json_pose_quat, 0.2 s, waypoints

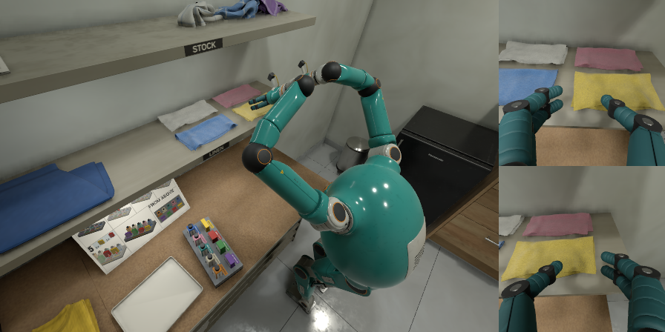R 560 -71 491, 81 3 -58, 4 -100 0, 57, tips 0 -38 146, 12 36 147, -12 36 147. L 549 116 491, 81 3 -58, 4 -100 0, 56, tips 0 37 146, 12 -36 147, -12 -36 147. Base. Camera -34 740 949, 50 -51 -70, -68 -73 5
{"right": {"position": [0.560, -0.071, 0.491], "rotation": [0.009, -0.889, -0.020, -0.457], "gripper": 0.057, "thumb": [0.000, -0.038, 0.146], "index": [0.012, 0.036, 0.147], "middle": [-0.012, 0.036, 0.147]}, "left": {"position": [0.549, 0.116, 0.491], "rotation": [0.008, -0.889, -0.018, -0.458], "gripper": 0.056, "thumb": [0.000, 0.037, 0.146], "index": [0.012, -0.036, 0.147], "middle": [-0.012, -0.036, 0.147]}, "base": [0.000, 0.000, 0.000]}

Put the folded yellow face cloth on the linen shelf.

{"right": {"position": [0.523, -0.075, 0.497], "rotation": [0.009, -0.893, -0.020, -0.449], "gripper": 0.065, "thumb": [0.000, -0.043, 0.146], "index": [0.012, 0.041, 0.147], "middle": [-0.012, 0.041, 0.147]}, "left": {"position": [0.512, 0.119, 0.497], "rotation": [0.005, -0.894, -0.019, -0.447], "gripper": 0.065, "thumb": [0.000, 0.042, 0.146], "index": [0.012, -0.041, 0.147], "middle": [-0.012, -0.041, 0.147]}}
